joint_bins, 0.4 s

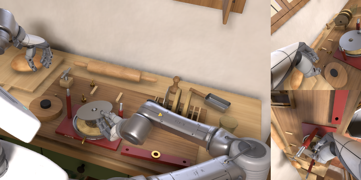R joints 71 68 -73 126 -119 32 27, 541 -43 117, 51 86 0, 5 -3 -100, 0, tips 17 42 134, 27 56 135, 7 57 135, -11 56 130. L joints 102 85 -90 130 82 -53 48, 589 235 224, 0 0 -100, -90 43 0, 30, tips 15 -28 134, 25 -74 135, 6 -74 135, -11 -74 131. Torso joints 652. Base. Camera -257 -379 929, 75 21 -62, 33 -94 7

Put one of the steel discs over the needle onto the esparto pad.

133 123 119 124 132 135 125 0 127 105 138 132 140 134 129 133 131 128 131 129 128 128 126 128 126 129 129 73 128 128 128 128 128 128 128 128 128 128 128 128 130 128 128 128
